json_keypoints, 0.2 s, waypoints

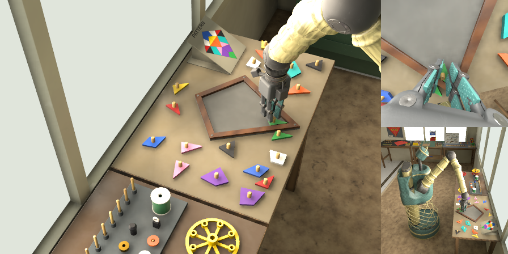R 564 -421 44, 0 0 -100, -73 -69 0, 18. Base. Camera 523 787 1281, 16 -65 -74, -97 -23 -2
{"arm": {"points": [564.7, -421.9, 163.7, 578.1, -408.4, 43.7, 550.7, -434.4, 43.7]}, "base": [0.0, 0.0, 0.000]}

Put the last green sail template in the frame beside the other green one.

{"arm": {"points": [562.8, -419.1, 174.8, 576.5, -405.8, 54.8, 548.6, -431.4, 54.7]}}
